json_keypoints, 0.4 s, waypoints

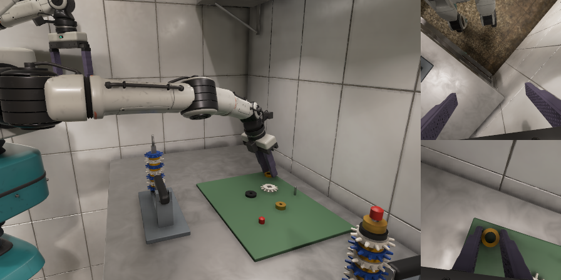R 669 -539 878, 35 -25 -91, -57 -82 0, 33. L 427 107 1200, 0 0 -100, 0 100 0, 128. Base. Camera -247 -697 1272, 88 38 -29, 39 -92 -1
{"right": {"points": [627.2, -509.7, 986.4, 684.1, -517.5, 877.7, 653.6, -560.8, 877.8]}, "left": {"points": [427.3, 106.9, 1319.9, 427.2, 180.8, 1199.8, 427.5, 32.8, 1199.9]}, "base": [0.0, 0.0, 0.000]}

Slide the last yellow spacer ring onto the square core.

{"right": {"points": [557.2, -425.6, 1085.4, 610.0, -444.9, 976.7, 575.9, -478.8, 976.8]}, "left": {"points": [427.2, 107.0, 1320.0, 427.2, 180.9, 1199.9, 427.4, 32.9, 1200.0]}}
